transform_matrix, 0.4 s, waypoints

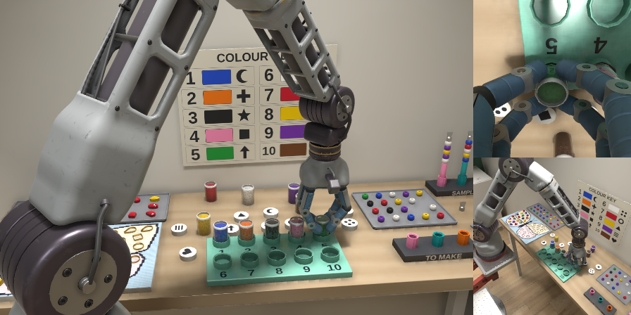R 614 -411 53, 2 -2 -100, 3 100 -2, 7, tips 19 -11 146, 18 11 146, -18 11 146, -18 -11 146. Camera -156 -170 537, 92 -8 -39, -10 -99 -3
matrix: -0.999 0.031 0.017 0.614 0.031 0.999 -0.018 -0.411 -0.018 -0.018 -1.000 0.053; gripper: 0.007; thumb: 0.019 -0.011 0.146; index: 0.018 0.011 0.146; middle: -0.018 0.011 0.146; ring: -0.018 -0.011 0.146

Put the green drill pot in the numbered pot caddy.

matrix: -1.000 0.026 0.007 0.613 0.026 0.999 -0.018 -0.410 -0.008 -0.017 -1.000 0.052; gripper: 0.011; thumb: 0.019 -0.015 0.146; index: 0.018 0.014 0.146; middle: -0.018 0.015 0.146; ring: -0.018 -0.014 0.146
